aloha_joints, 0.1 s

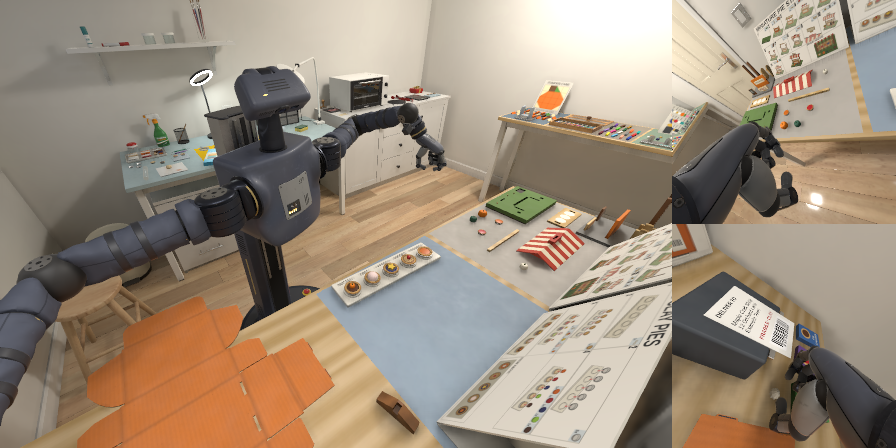R joints 95 109 -98 75 52 -87 91, 179 -830 29, 0 0 -100, -55 -84 0, 16, tips 17 25 106, 17 69 108, 6 44 74, -10 41 66, -22 39 59. L joints 88 105 -64 127 84 -78 35, 382 450 172, 0 0 -100, -98 -20 0, 12, tips 17 -27 107, 17 -66 108, 6 -43 74, -10 -40 66, -22 -39 60. Torso joints 552. Base. Camera 650 -549 621, -47 67 -57, 83 56 -3
[1.540, 1.833, -1.122, 2.218, 1.467, -1.363, 0.615, 0.13, 0.017, -0.027, 0.107, 0.017, -0.066, 0.108, 0.006, -0.043, 0.074, -0.010, -0.040, 0.066, -0.022, -0.039, 0.060, 1.657, 1.909, -1.703, 1.306, 0.910, -1.514, 1.590, 0.17, 0.017, 0.025, 0.106, 0.017, 0.069, 0.108, 0.006, 0.044, 0.074, -0.010, 0.041, 0.066, -0.022, 0.039, 0.059, 0.552, 0.000, 0.000, 0.000]

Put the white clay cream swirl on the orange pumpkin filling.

[1.540, 1.834, -1.123, 2.218, 1.467, -1.362, 0.614, 0.13, 0.017, -0.028, 0.107, 0.017, -0.066, 0.108, 0.006, -0.043, 0.074, -0.010, -0.040, 0.066, -0.021, -0.039, 0.059, 1.656, 1.876, -1.726, 1.265, 0.924, -1.538, 1.660, 0.16, 0.017, 0.025, 0.106, 0.017, 0.069, 0.108, 0.006, 0.044, 0.074, -0.010, 0.041, 0.065, -0.021, 0.039, 0.060, 0.552, 0.000, 0.000, 0.000]
